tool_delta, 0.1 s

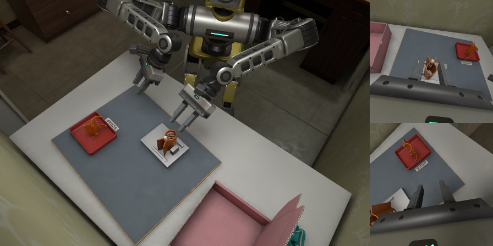R -142 720 595, -55 82 -17, -30 0 95, 40. L 2 693 424, -63 57 -52, -64 0 77, 34. Base. Camera 868, 3 85 52, 100 -4 0

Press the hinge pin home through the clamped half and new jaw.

R500500500 L509490469500500500500
